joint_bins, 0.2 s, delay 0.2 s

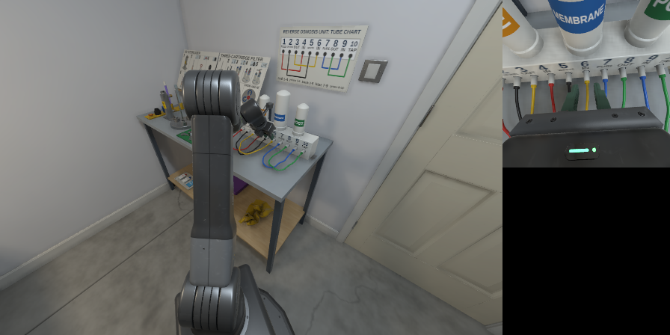R joints 26 39 73 -34 40 57, 605 -421 88, 30 -56 -78, -88 -47 0, 28. Torso joints 279. Camera -89 -35 512, 72 -30 -62, -38 -92 0

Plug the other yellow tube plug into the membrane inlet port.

117 110 137 131 143 131 159 128
